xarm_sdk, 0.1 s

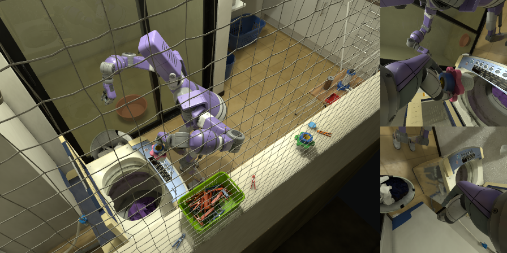R 517 -152 1082, 68 -12 -73, -39 77 -50, 11, tips 15 28 124, 15 65 126, 6 43 74, -10 40 66. L 303 363 1161, 57 -3 -82, 4 100 0, 32, tips 16 -15 124, 16 -79 125, 6 -45 63, -10 -43 56. Base. Camera 388 1132 2300, -19 -58 -79, -94 34 -2
right.set_servo_cartesian([517.0, -152.0, 1082.2, -145.6, 28.3, -135.1])
right.set_gripper_position(97)
right.move_thumb(15.1, 28.4, 124.5)
right.move_index(15.4, 65.1, 125.6)
right.move_middle(6.3, 43.4, 74.3)
right.move_ring(-10.0, 40.0, 66.1)
left.set_servo_cartesian([302.8, 363.4, 1161.3, -179.7, 35.0, 177.9])
left.set_gripper_position(281)
left.move_thumb(15.8, -15.3, 124.4)
left.move_index(15.7, -79.2, 125.5)
left.move_middle(6.2, -44.8, 63.0)
left.move_ring(-9.9, -42.8, 56.1)
base.move(0.0, 0.0, 0.0)

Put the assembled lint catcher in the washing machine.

right.set_servo_cartesian([517.1, -152.2, 1082.1, -145.7, 28.2, -135.1])
right.set_gripper_position(99)
right.move_thumb(15.2, 28.1, 124.5)
right.move_index(15.1, 65.6, 124.8)
right.move_middle(5.9, 43.4, 74.6)
right.move_ring(-9.8, 39.7, 65.8)
left.set_servo_cartesian([302.8, 363.0, 1161.6, -179.7, 35.0, 177.9])
left.set_gripper_position(144)
left.move_thumb(17.5, -39.4, 119.3)
left.move_index(17.8, -55.0, 120.3)
left.move_middle(6.2, -44.3, 63.1)
left.move_ring(-9.9, -42.8, 56.2)
base.move(5.0, 0.7, -1.5)
